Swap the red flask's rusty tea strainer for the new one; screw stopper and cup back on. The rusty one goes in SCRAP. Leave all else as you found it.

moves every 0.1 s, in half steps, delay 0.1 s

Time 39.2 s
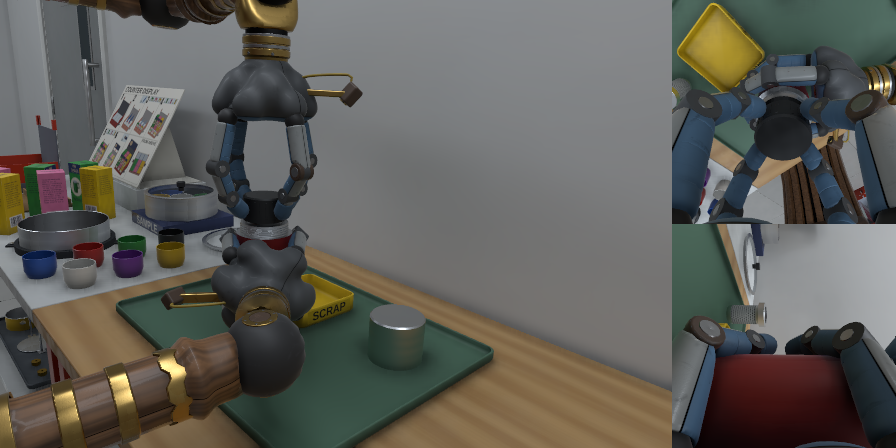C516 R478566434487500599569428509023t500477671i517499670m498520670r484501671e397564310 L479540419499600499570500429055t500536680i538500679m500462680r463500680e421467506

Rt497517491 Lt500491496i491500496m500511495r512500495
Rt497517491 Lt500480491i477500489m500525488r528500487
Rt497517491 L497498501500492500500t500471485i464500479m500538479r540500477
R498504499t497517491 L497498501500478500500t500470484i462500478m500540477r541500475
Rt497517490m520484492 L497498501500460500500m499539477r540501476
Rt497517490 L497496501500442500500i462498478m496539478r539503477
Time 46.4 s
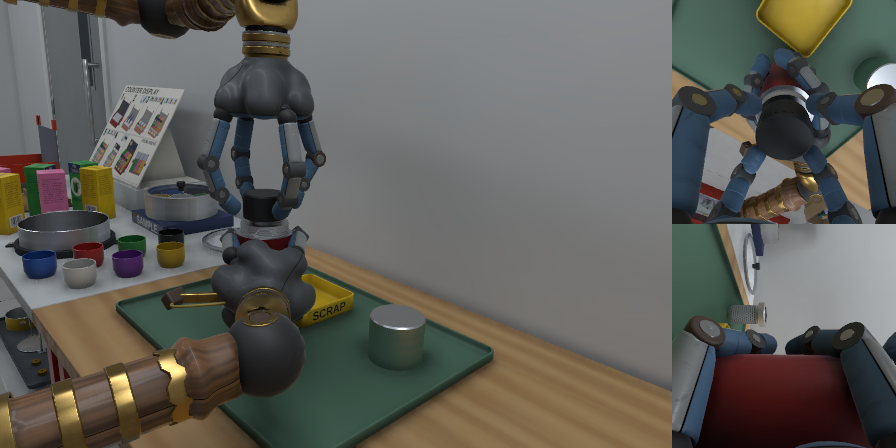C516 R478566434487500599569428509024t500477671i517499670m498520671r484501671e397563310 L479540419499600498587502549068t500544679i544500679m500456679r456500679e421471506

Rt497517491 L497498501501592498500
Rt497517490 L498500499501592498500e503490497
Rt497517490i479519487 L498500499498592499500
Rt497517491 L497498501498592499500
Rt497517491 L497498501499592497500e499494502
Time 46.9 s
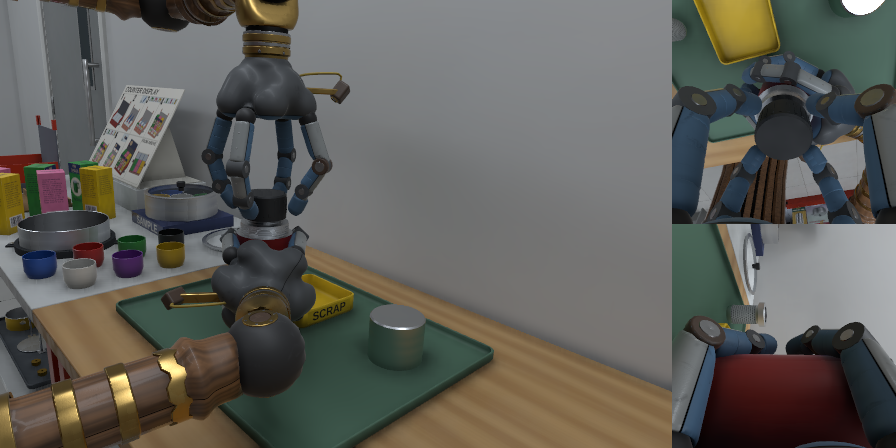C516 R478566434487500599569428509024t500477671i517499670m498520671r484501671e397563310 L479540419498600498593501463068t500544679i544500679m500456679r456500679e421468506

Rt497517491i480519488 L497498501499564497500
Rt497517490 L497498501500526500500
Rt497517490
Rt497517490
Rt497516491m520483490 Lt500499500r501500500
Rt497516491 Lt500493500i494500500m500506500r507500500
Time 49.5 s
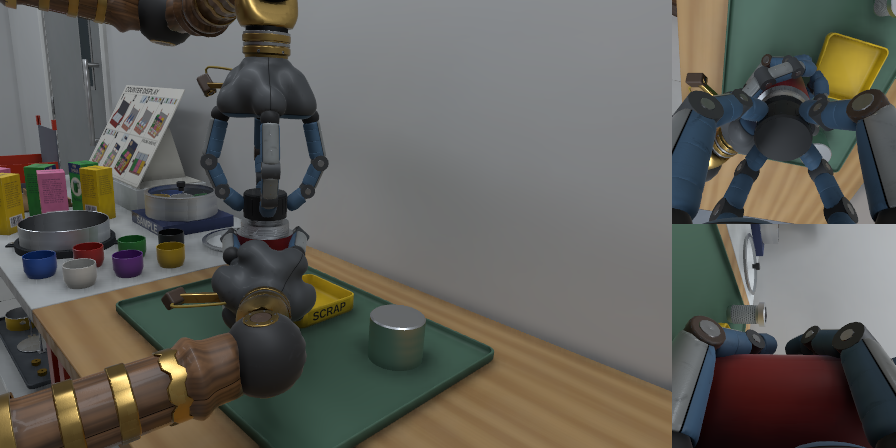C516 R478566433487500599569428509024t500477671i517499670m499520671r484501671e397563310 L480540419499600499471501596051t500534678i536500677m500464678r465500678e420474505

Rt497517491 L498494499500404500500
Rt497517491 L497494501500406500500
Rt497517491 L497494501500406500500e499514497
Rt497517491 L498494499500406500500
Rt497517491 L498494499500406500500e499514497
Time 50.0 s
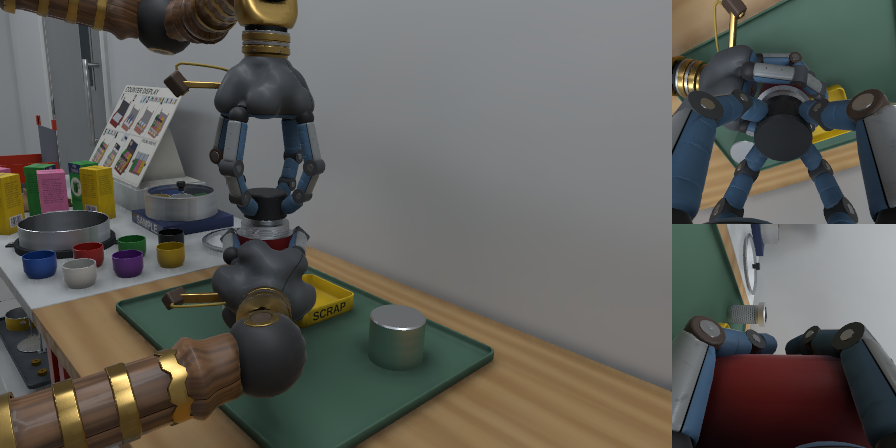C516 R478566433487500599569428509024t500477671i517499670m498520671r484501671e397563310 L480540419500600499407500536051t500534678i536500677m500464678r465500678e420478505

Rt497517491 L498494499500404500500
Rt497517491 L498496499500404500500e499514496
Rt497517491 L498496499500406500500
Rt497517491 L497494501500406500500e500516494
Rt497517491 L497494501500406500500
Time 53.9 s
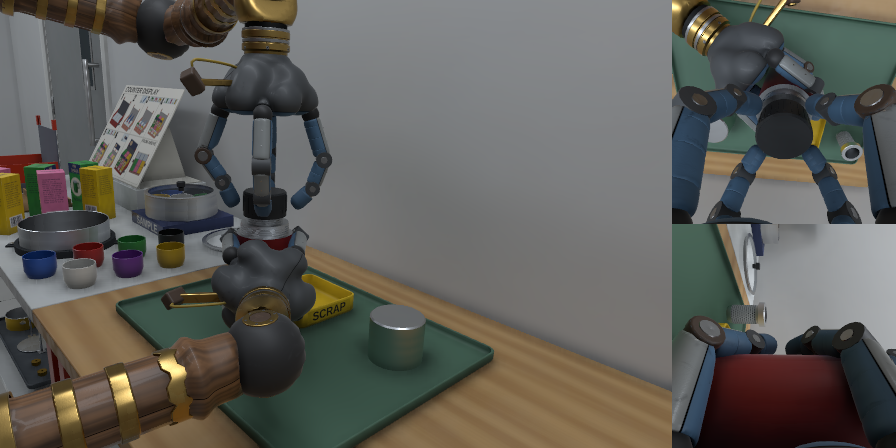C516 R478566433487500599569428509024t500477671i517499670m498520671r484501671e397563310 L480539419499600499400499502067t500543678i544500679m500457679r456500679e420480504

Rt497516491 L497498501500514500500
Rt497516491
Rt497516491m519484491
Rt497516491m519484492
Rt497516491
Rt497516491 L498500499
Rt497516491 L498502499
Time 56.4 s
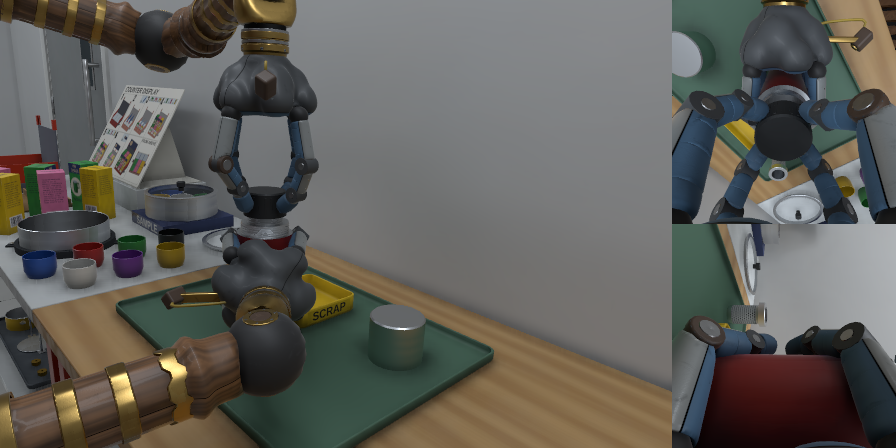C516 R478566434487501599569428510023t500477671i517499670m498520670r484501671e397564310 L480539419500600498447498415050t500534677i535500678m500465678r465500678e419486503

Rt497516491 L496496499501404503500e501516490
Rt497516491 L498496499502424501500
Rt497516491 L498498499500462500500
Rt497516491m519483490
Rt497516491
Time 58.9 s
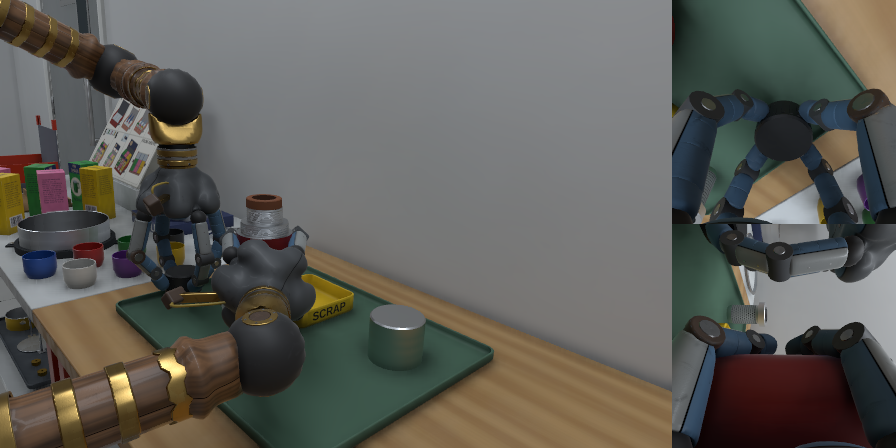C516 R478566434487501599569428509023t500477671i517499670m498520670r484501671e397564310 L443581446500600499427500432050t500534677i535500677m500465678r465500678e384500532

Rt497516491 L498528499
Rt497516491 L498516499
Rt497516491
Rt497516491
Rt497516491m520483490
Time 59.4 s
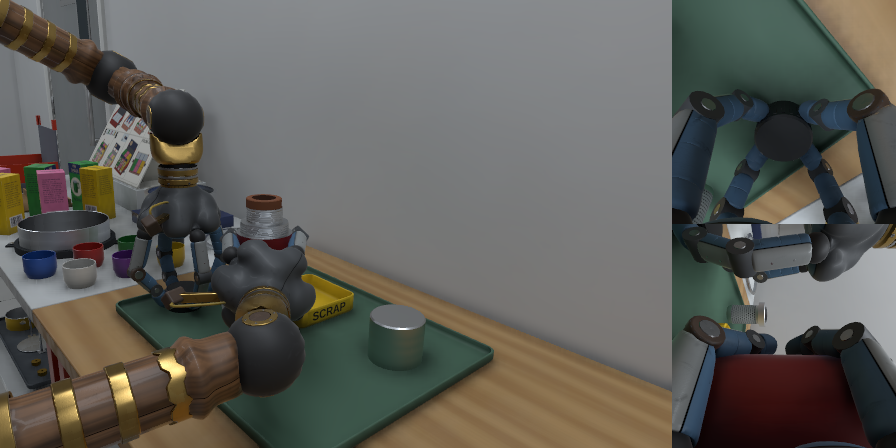C516 R478566434487500599569428509023t500477671i517499670m499520670r484501671e397563310 L443587446500600499425500434050t500534677i535500677m500465678r465500678e383503531

Rt497516491
Rt497516491 L498498499
Rt497516491m519484491
Rt497516491m519484492
Rt497516491
Rt497516491 L500500500t500484493i476500489m499525488r525500488
Rt497516491 L500502500t500496499i494500498m500506498r506500498
Rt497516491 Lt500501500i501500500m500499500r499500500
Rt497516491m520483490 L498502499500498500500t500501500i501500500m500499500r499500500
Rt497516491 Lt500502500i501500500m500499500r499500500
Rt497516492 L498498499t500502500i502500500m500498500r498500500
Rt497516492m519484492 L498488499t500507500i507500500m500493500r492500500
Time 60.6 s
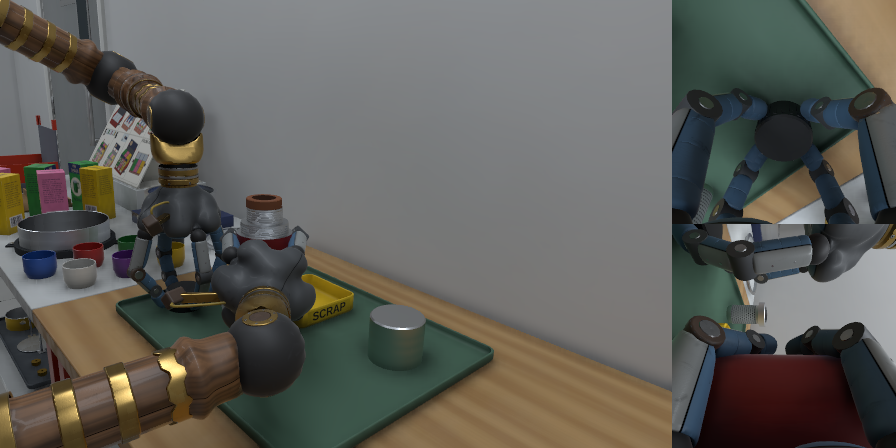C516 R478566434487500599569428509023t500477671i517499670m499520670r484501671e397563310 L443587446500600499425500434055t500537678i537500678m500462678r463500678e383503531

Rt497516491 L498470499t500508500i509500500m500492500r491500500
Rt497517491 L498448499t500506501i507500501r493500501
Rt497517491m520483491 L498424499m500497501e512464510
Rt497516491 L499408497t500501501r499500500e518454510
Rt497516491 L501400498e521450507
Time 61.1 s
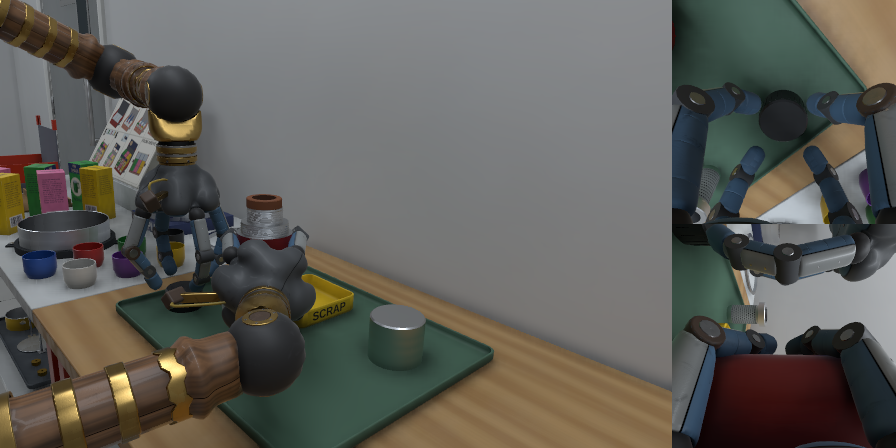C516 R478566434487501599569428509024t500477671i517499670m498520671r484501671e397564310 L443576446501600499425500433071t500545679i546500679m500455678r454500679e384499533

Rt497516491 L502400494e522452505
Rt497516491 L509402490e531452495
Rt497516491 L520404483e540452487
Rt497516491 L534410473e551454476
Rt497516491 L547422462e561456465
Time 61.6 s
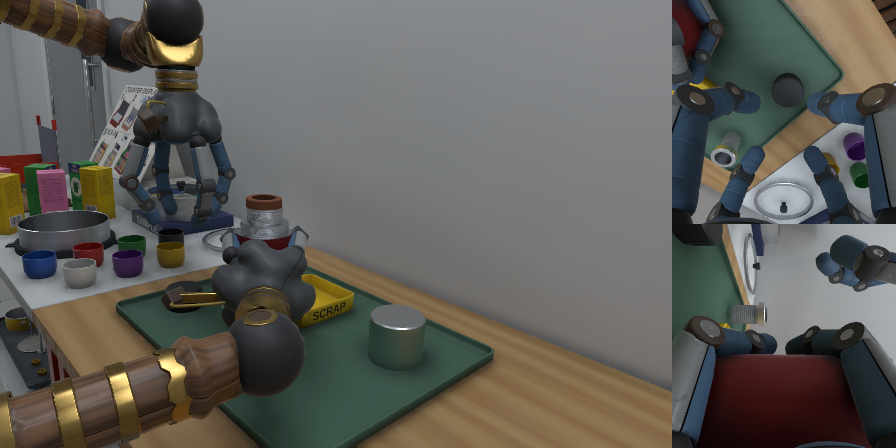C516 R478566434487500599569428509024t500477671i517499670m499520671r484501671e397563310 L445549444501600499425500434072t500546679i546500679m500454679r454500679e391485533

Rt497516491m519483490 L561438454
Rt497516491 L571452449
Rt497516491 L574468444
Rt497516491 L577478440e565480434
Rt497516491m519484492 L577484442e561478431
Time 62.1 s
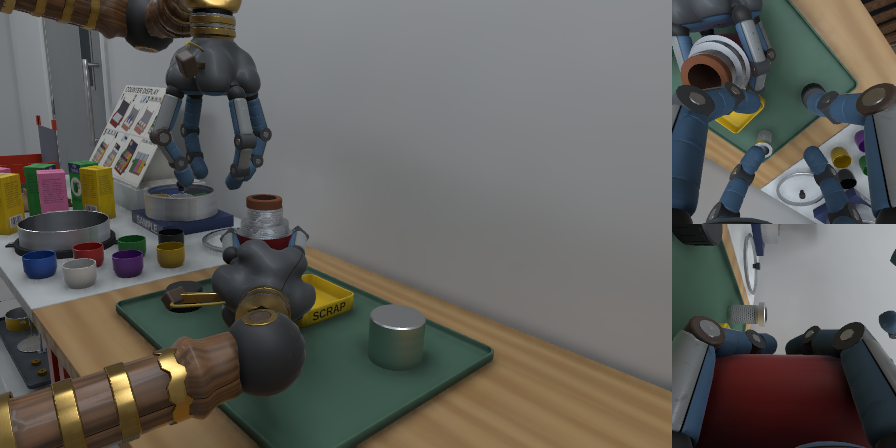C516 R478566434487500599569428509023t500477671i517499670m498520670r484501671e397564310 L462533432499600499425499434072t500546679i546500679m500454679r454500679e409476520

Rt497516491 L569488448e551484436
Rt497516491 L552492460498500499500e536492451
Rt497516491 L535494475
Rt497516491 L516496490
Rt497516491m520483491
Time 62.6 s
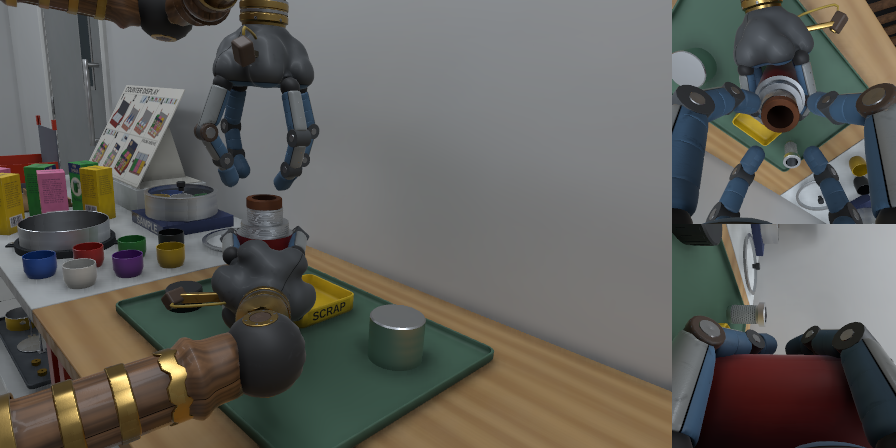C516 R478566433487500599569428509024t500477671i517499670m498520671r484501671e397564310 L479530419498600499425498434072t500546679i546500679m500454679r454500679e421472505

Rt497516491
Rt497516491
Rt497516491
Rt497516491
Rt497516491m519483490 L497504501t500496500i496500500m500504500r504500500
Rt497516491 L497522503t500495500i495500500m500505500r505500500
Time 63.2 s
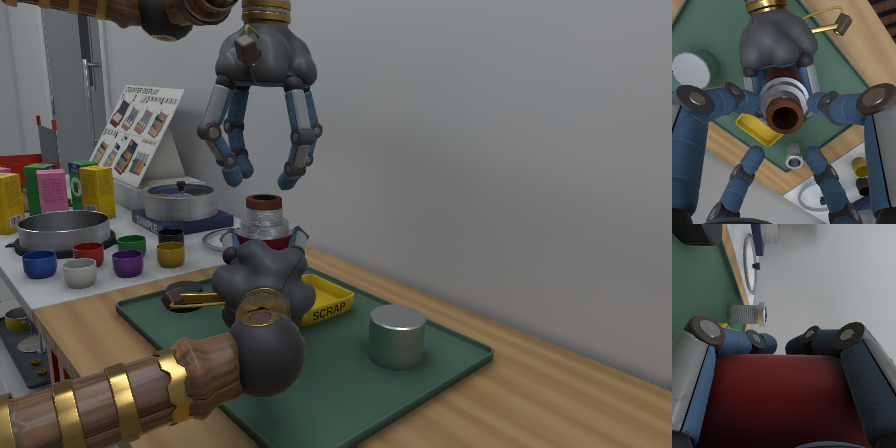C516 R478566433487500599569428509024t500477671i517499670m499520671r484501671e397564310 L480530419499600499425499434072t500546679i546500679m500454679r454500679e421472505

Rt497516491 L497538503t500495500i495500500m500505500
Rt497516491 L497542503t500495500i495500500m500505500r505500500
Rt497516491m519484492 L495534503t500495500i495500500m500505500r505500500
Rt497516491 L496518501t500495500i495500500m500505500
Rt497516491 Lt500495500i495500500m500506500r505500500
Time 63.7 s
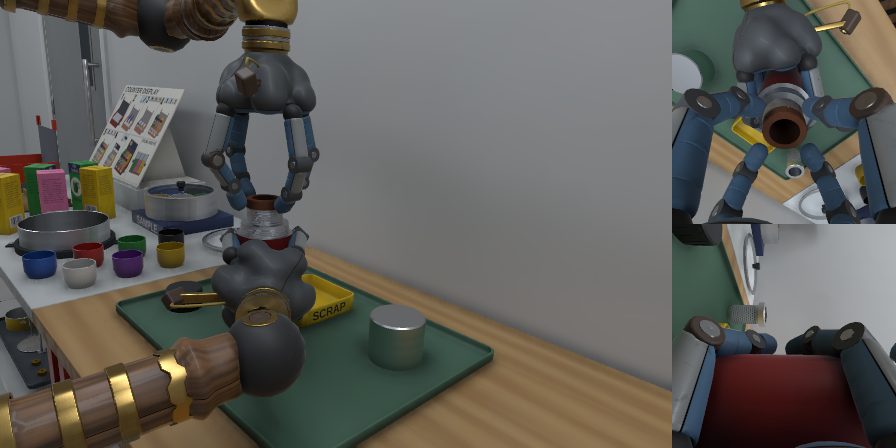C516 R478566434487500599569428509023t500477671i517499670m498520670r484501671e397564310 L479539420499600499425499434057t500538679i539500679m500461679r460500679e420477505

Rt497516491 Lt500495500i495500500m500505500r505500500
Rt497516491m520483491 Lt500495500i495500500m500506500r505500500
Rt497516491 Lt500495500i495500500m500506500r505500500
Rt497516491 Lt500499500i498500500m500501500r505500500
Rt497516491 Lt500500499i500500499r505500500
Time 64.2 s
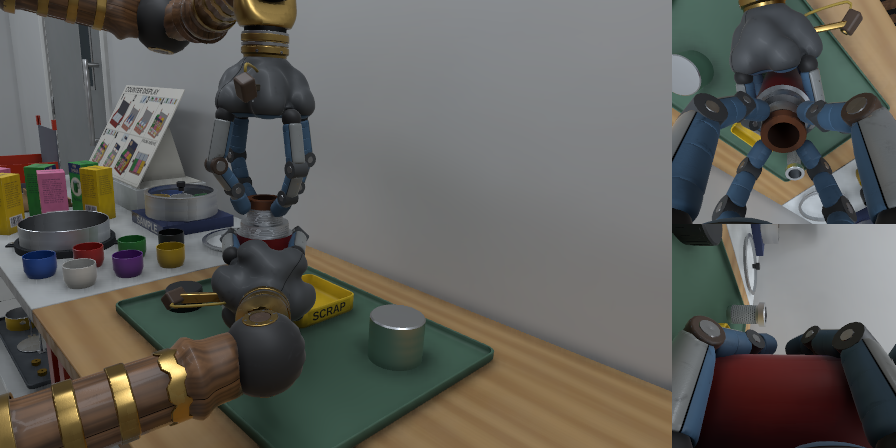C516 R478566434487500599569428509024t500477671i517499670m499520671r484501671e397564310 L479540419499600499425499434045t500532679i533500679m500467680r467500679e420478505

Rt497516491 Lt500494497i492500497m500509496r506500497
Rt497516491 Lt500488495i484500493m500517493r512500494
Rt497516491m519483490 L497492501t500484493i477500490m500524489r519500490
Rt497516491 L497474501500494500500m500523489e501484503
Rt497516491 L499450502500486500500i479500490e503472503
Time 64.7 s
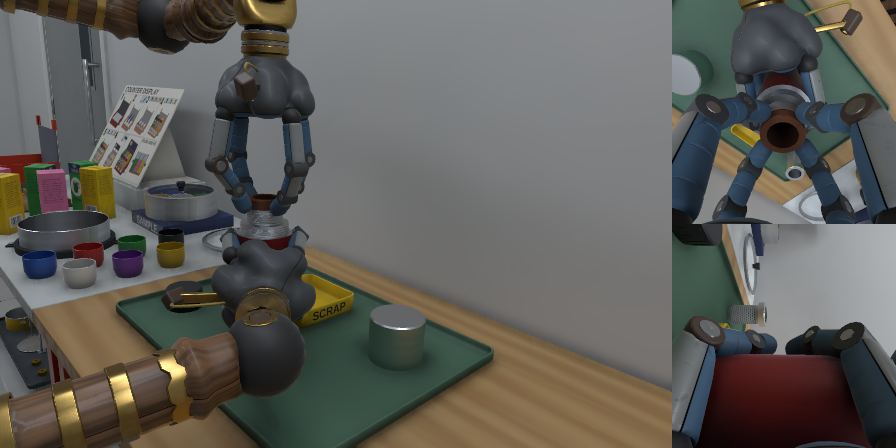C516 R478566434487500599569428509024t500477671i517499670m499520671r484501671e397564310 L479539419499600499425499434042t500530679i532500679m500468679r470500678e420477505

Rt497516491 L499424502500478500500e506458502
Rt497516491m519484492 L501410509500470500500m502523489
Rt497516491 L509414526500456500500
Rt497516491 L515440547502444501500e492442520
Rt497516491 L521486565502442501500e482452532
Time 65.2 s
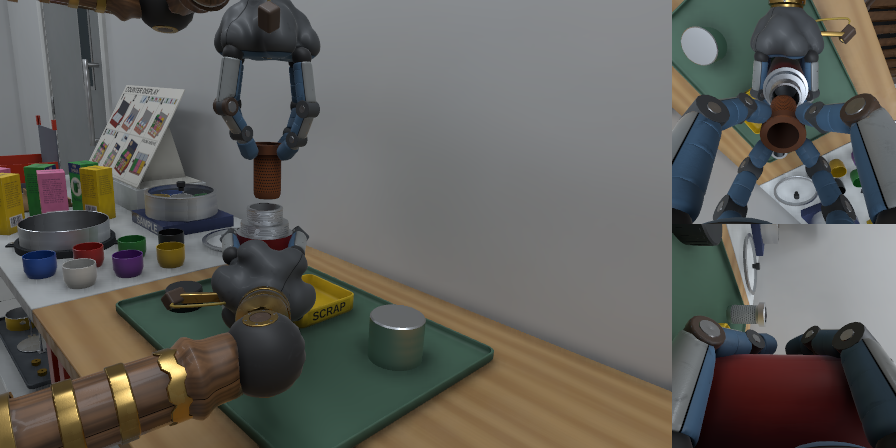C516 R478566433487500599569428509024t500477671i517499670m498520670r484501671e397563310 L480520422500600498445499417042t500530679i531500679m499469679r470501678e420467507

Rt497516491 L525530573500444500500e477494533
Rt497516491 L526558571500452500500r519498491
Rt497516491 L523570566500458500500
Rt497516491m520483490 L521578559503460499500
Rt497516491 L518582550503462499500e484544512
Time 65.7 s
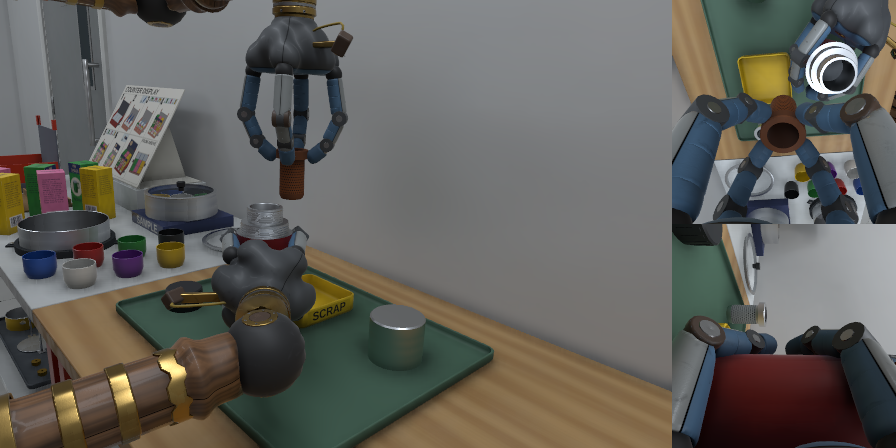C516 R478566434487500599569428509024t500477671i517499670m498520671r484501671e397564310 L488528440500600499491499400042t500530679i531500679m499469679r470500678e415466515

Rt497516491 L514586542501464498500e485548508
Rt497516491m519484491 L512590535501466498500e485566502
Rt497516491m519484492 L509592526501468498500e487570496
Rt497516491 L504586514501474498500e490558493
Rt497516491 L500566506501482498500e494540492
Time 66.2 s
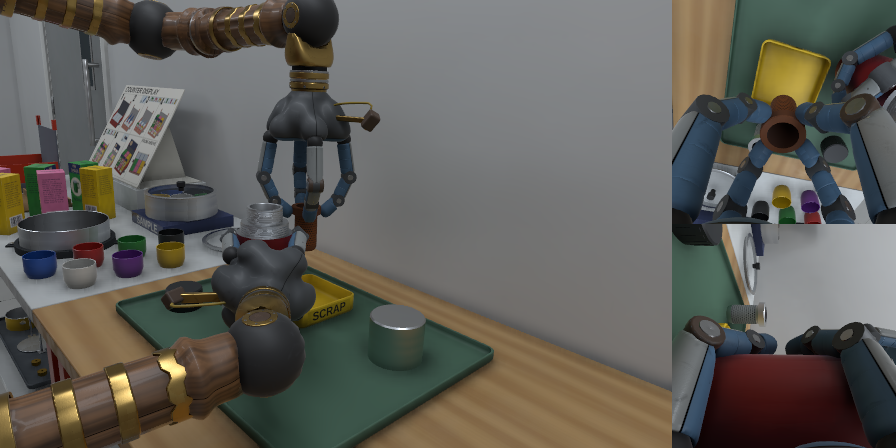C516 R478566434487500599569428509023t500477671i517499670m498520670r484501671e397564310 L492552451500600500526500403042t500530679i531500679m499469679r470500678e410481517

Rt497516491 L497542501501488498500e498524493
Rt497516491m520483491 L498520499i479501490m503522489
Rt497516491
Rt497516491
Rt497516491
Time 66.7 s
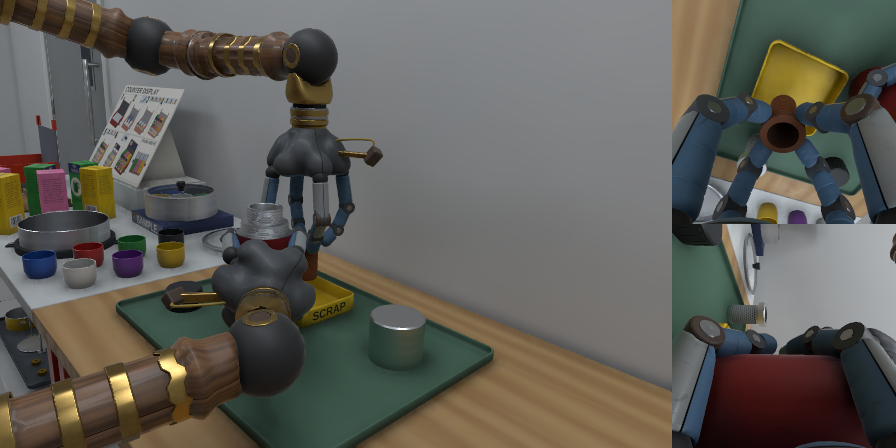C516 R478566434487500599569428509024t500477671i517499670m499520671r484501671e397564310 L492563452500600500536500407042t500530679i531501679m500469679r470500678e409487516

Rt497516491m519483490
Rt497516491
Rt497516491 L498504499
Rt497516491m519484491 L498520499
Rt497516491m519484492 L498534499
Rt497516491 L496540499
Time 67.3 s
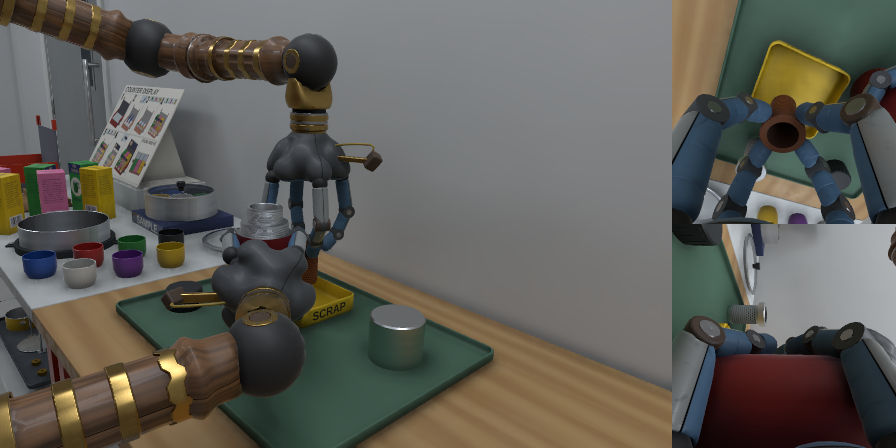C516 R478566434487500599569428509023t500477671i517499670m498520670r484501671e397564310 L492566452500600500535500406042t500530679i531501679m500469679r470500678e409489515

Rt497516491 L497536501501500498500i479499490r518498491
Rt497516491 L497526501
Rt497516491 L497518501
Rt497516491 Le503500497
Rt497516491 L498500499
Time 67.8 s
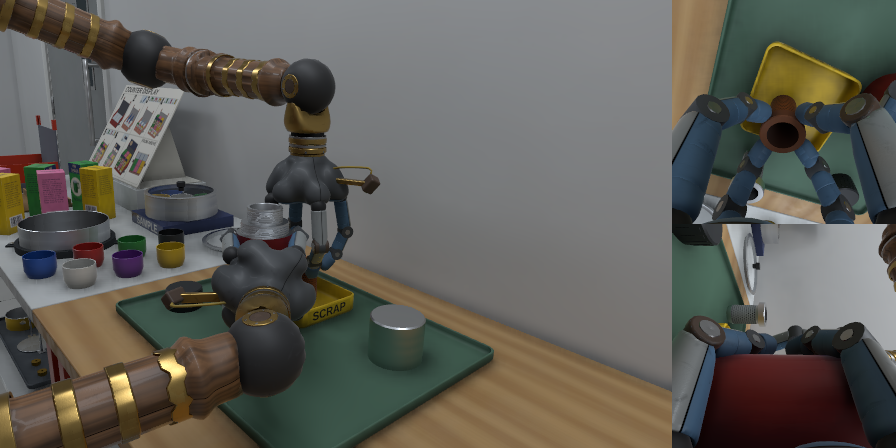C516 R478566434487500599569428509024t500477671i517499670m498520671r484501671e397564310 L492574452501600500535500406042t500530679i532500679m500469679r470500678e408494514

Rt497516491
Rt497516491
Rt497516491 Lt500491496i486499494m501515494r512499495
Rt497516491 L498500499500498500500t500498499i497500499m500504499r503500499
Rt497516491 Lt500501500i501500500m500499500r499500500
Rt497516491m520483490 L498500499500498500500t500501500i501500500m500499500r499500500
Rt497516491 L498498499t500502500i501500500m500498500r498500500
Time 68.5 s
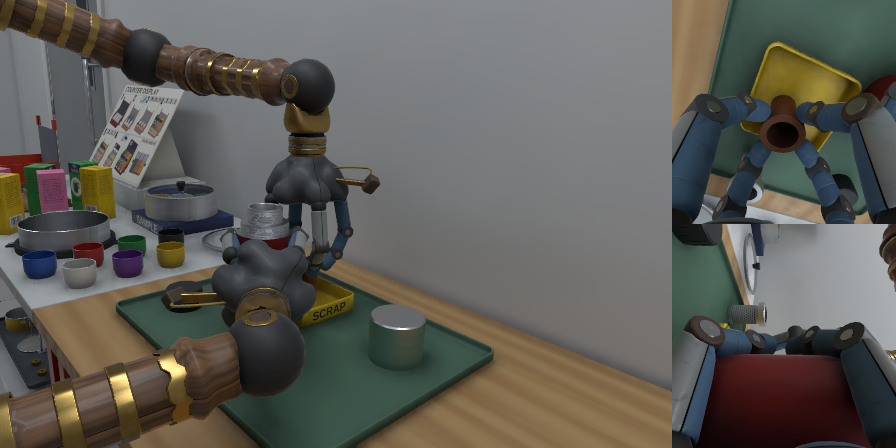C516 R478566434487500599569428509024t500477671i517499670m498520671r484501671e397564310 L492574452501600500536500407044t500531679i533500679m500467680r469500678e408493514

Rt497516491 L498496499t500502500i502500500m500498500r498500500
Rt497516491m519484491 L497486501t500507500i506500499m500493499r493500500
Rt497516491m519484492 L497466501500504500500t500512500i512500499m500489499r488500500
Rt497516491 L494446506500510500500t500511500r488500501e503472509
Rt497516491 L483430520500516500500i507500500r492500500e492460527
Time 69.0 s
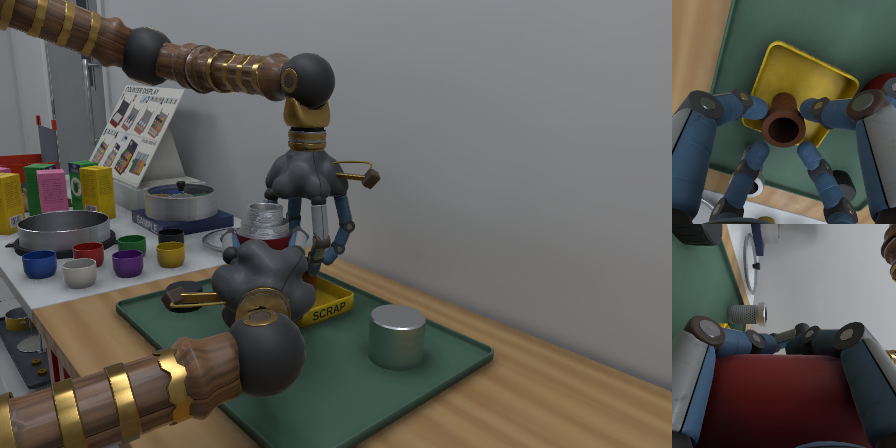C516 R478566434487500599569428509023t500477671i517499670m498520670r484501671e397564310 L492570452501600500536500407058t500538679i539500679m500461679r463500678e408492515

Rt497516491 L469426539500522500500t500503500r496500500e477460541
Rt497516491 L452448560499524502500e456476553
Rt497516491 L441480576499524502500e442488559
Rt497516491m519483490 L440510578499524502500e437504554
Rt497516491 L448528565499524504500e443512541
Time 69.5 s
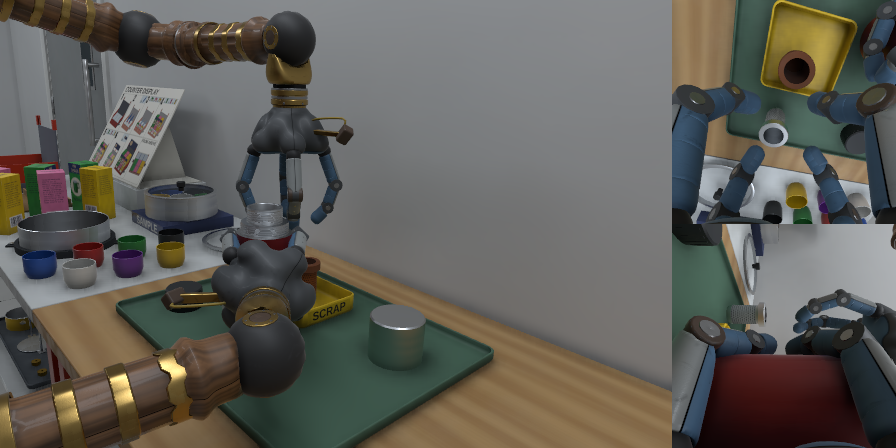C516 R478566434487500599569428509024t500477671i517499670m498520671r484501671e397564310 L483557465501600500516500401071t500546679i546500679m500455679r454500679e398484528

Rt497516491 L467540538499518504500e467518519
Rt497516491m519484492 L487538515501510503500e489516503
Rt497516491 L495522503
Rt497516491
Rt497516491
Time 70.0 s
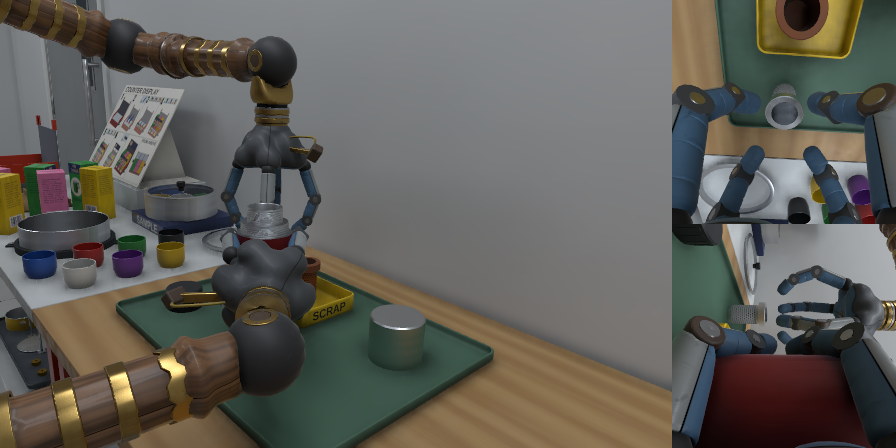C516 R478566434487500599569428509024t500477671i517499670m498520670r484501671e397563310 L475565474500600500502500400072t500546679i546500679m500455679r454500679e389487534

Rt497516491
Rt497516491
Rt497516491m520483490
Rt497516491
Rt497516491
Rt497516491m519484492 L501500498
Rt497516491
Rt497516491
Rt497516491m519483491
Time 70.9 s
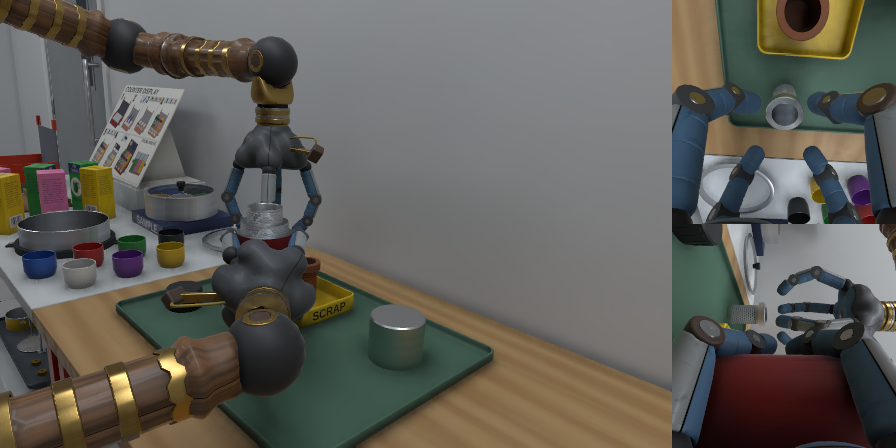C516 R478566434487500599569428509024t500477671i517499670m498520671r484501671e397563310 L475565474499600500503500400072t500546679i546500679m500455679r454500679e390487533

Rt497516491
Rt497516491 Lt500499500m500501500r501500500
Rt497516491 L499512497501500498500t500495500i496500500m500505500r505500500
Rt497516491 L499530496
Rt497516491 L499540496t500495500i496500500m500505500r505500500
Rt497516491 L499540496t500495500i496500500m500505500r505500500e503520490
Rt497516491 L499528497t500495500i496500500m500505500r505500500e502512494
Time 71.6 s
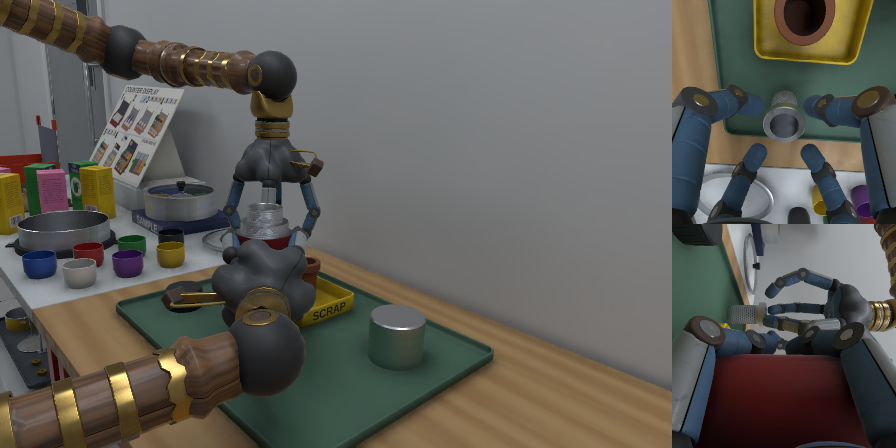C516 R478566434487500599569428509024t500477671i517499670m498520671r484501671e397563310 L475572474500600500503500400061t500540679i542500679m500460679r459500679e390490532

Rt497516491 L498510499t500495500i496500500m500505500r505500500e501504498
Rt497516491 Lt500495500i496500500m500505500r505500500
Rt497516491m520483490 Lt500495500i496500500m500505500r505500500
Rt497516491 Lt500495500i496500500m500505500r505500500
Rt497516491 Lt500495500i496500500m500505500r505500500
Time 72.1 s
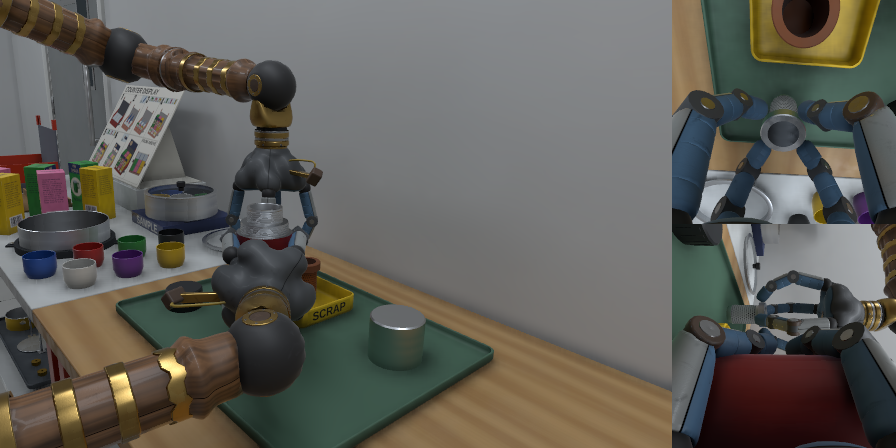C516 R478566434487500599569428509024t500477671i517499670m499520670r484501671e397564310 L475574474500600500503500400046t500532679i536500679m500467679r466500679e389492532

Rt497516491m519484491 Lt500499500i496500500m500501500r505500500
Rt497516491 Li496500501r501500500
Rt497516491 Lt500501499i495500500
Rt497516491 Lt500495498i496500498m499507497r506500497
Rt497516491i480518488 L498482499t500489496i489500494m499515494r515500494
Rt497516491 L498460499500504500500t500484493i482500490m500521490r522500489
Rt497516491m519484492 L498430499500506500500t500485493i481500490m500522489r523500489e506464508
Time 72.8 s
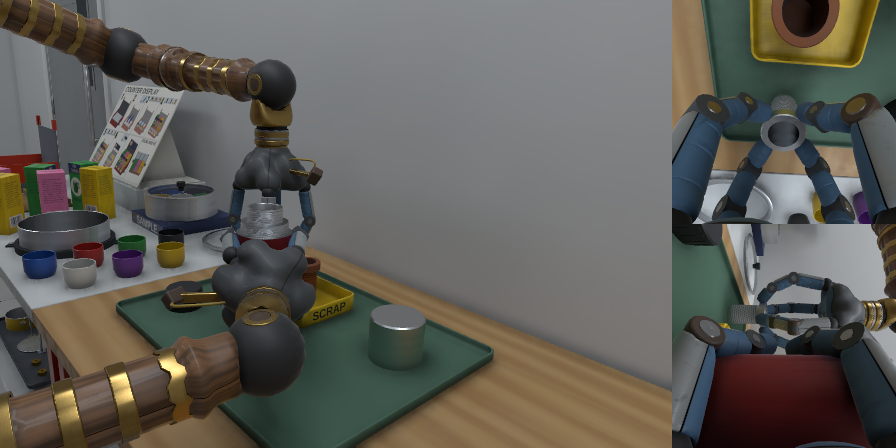C516 R478566434487500599569428509023t500477671i517499670m499520670r484501671e397564310 L475573474500600500503500400042t500530679i531500679m500468679r469500679e389491532

Rt497516491 L499408497500506500500r522501489e510452509
Rt497516491 L500396492500508500500m499521490e512446508
Rt497516491 L501396484500510500500i482499491e516448503
Rt497516491 L501400471499510502500e525448493
Rt497516491 L501406456499512502500e534452484
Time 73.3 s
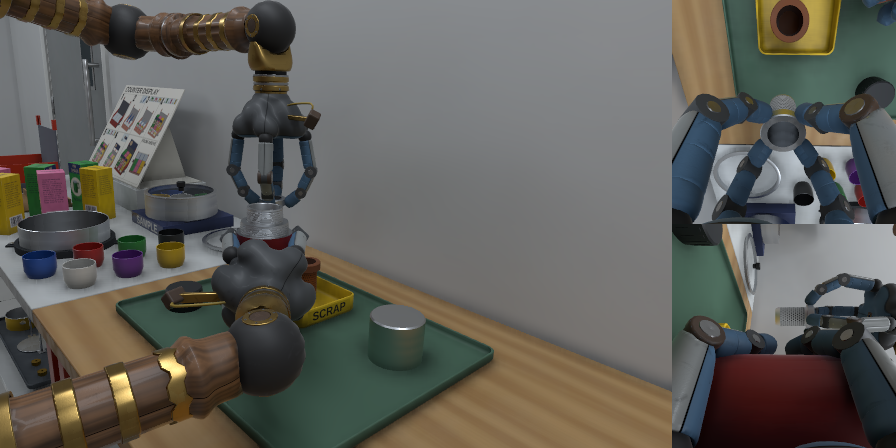C516 R478566434487500599569428509024t500477671i517499670m498520671r484501671e397564310 L476549472501600500495500400041t500529679i531501678m501469678r471499679e391478535

Rt497516491 L503416438500514500500e544456474
Rt497516491m519483491 L503428423500514500500e551464464
Rt497516491 L505442411499512502500e556474455
Rt497516491 L507456404497512501500e558478449
Rt497516491 L506466399497512501500e560482441
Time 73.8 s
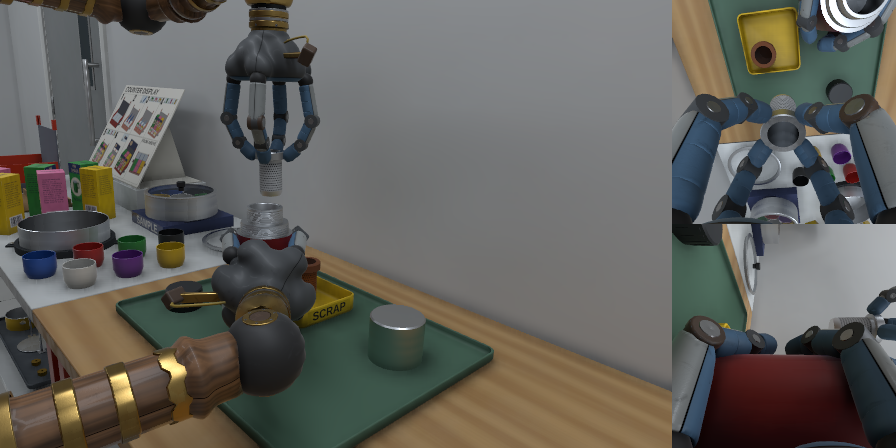C516 R478566434487500599569428509024t500477671i517499670m498520671r484501671e397563310 L477527455501600500483500401041t500529679i531501678m501469678r471499679e402467528

Rt497516491i480519489 L506470399500512500500e560484437
Rt497516491 L506476399498512499500e556486436
Rt497516491 L504484399498514499500
Rt497516491i479519488 L504496420498512499500
Rt497516491i479519487 L502510446498508499500m498521490
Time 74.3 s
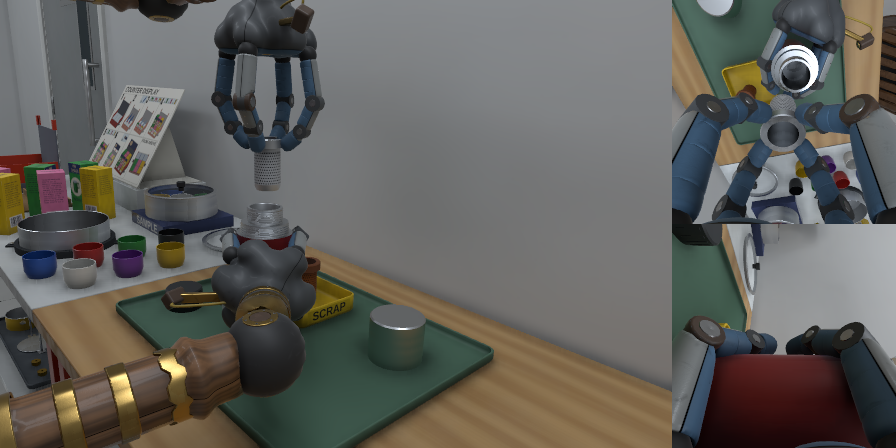C516 R478566434487500599569428509024t500477671i517499671m498520671r484501671e397564310 L479520427500600499472499404041t500529679i531501678m501469678r471499679e418462511

Rt497516491 L500512475498504499500
Rt497516491 L498506493
Rt497516491
Rt497516491
Rt497516491
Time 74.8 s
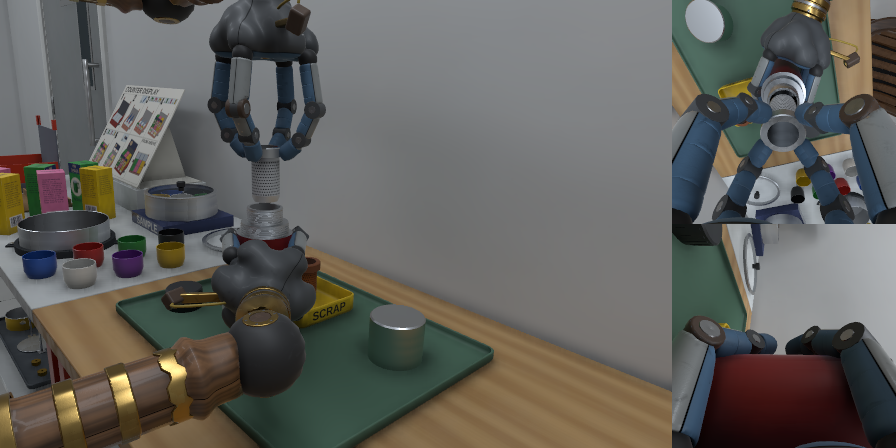C516 R478566434487500599569428509024t500477671i517499670m498520671r484501671e397564310 L479522419500600498468498405041t500529679i531500678m501469678r470499679e421464506

Rt497516491 L497498501
Rt497516491m520483490
Rt497516491
Rt497516491
Rt497516491m519484491 L497498503
Rt497516491
Rt497516491m519484492
Rt497516491
Rt497516491
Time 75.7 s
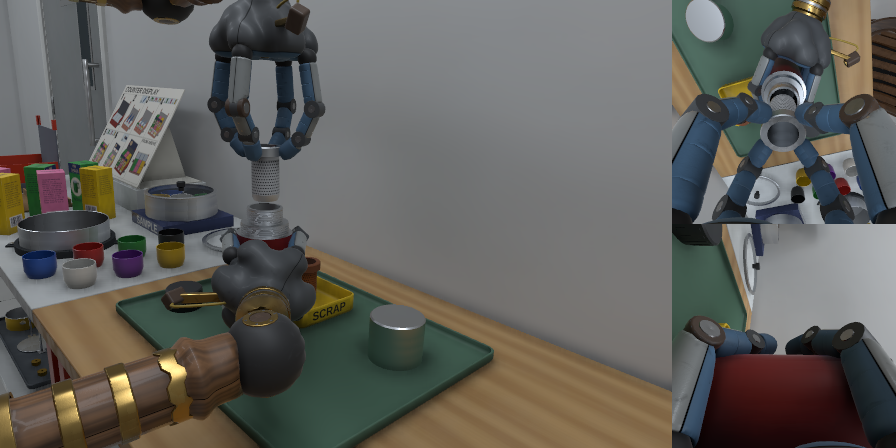C516 R478566434487500599569428509024t500477671i517499670m498520670r484501671e397564310 L479522420500600498468498405041t500529679i531500678m501469678r470499679e421464506

Rt497516491 L497504501
Rt497516491 L498516499499500502500i481499491m497521491r521502490
Rt497516491m520483490 L500530500499500504500
Rt497516491 L500542500e502520494
Rt497516491 L498550499e498520499
Rt497516491m519484491 L496554499
